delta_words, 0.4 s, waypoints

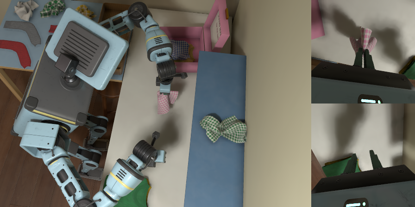R -4 1406 415, 22 96 15, 97 -21 -13, 39. L 37 1416 759, 1 100 1, -8 1 -100, 7. Base. Camera 2399, -1 90 44, 100 1 0

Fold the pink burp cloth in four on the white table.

R up 1 tipaway 0 L right 12 up 13 away 32 ccw 1 close 2
